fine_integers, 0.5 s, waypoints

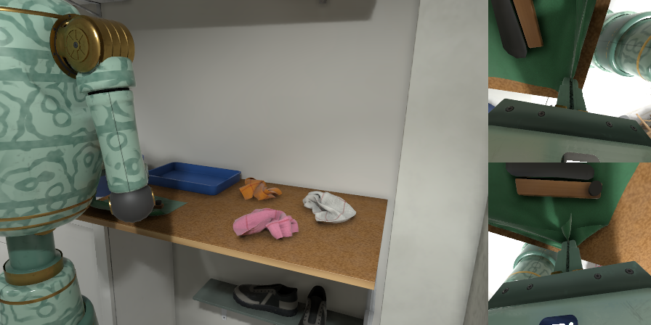R 273 -70 48, 15 2 -99, 57 -82 7, 2. L 266 98 35, -1 -1 -100, -100 0 1, 3. Base. Camera -486 -799 440, 87 42 -25, 43 -90 1
27330,-7042,4846,29605,9304,2341,208,26583,9794,3540,22096,-22167,73,320,0,0,0

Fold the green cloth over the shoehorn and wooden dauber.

28225,-6825,2777,29853,9407,712,440,27087,9662,2325,22168,-22238,22,487,22,-5,-2
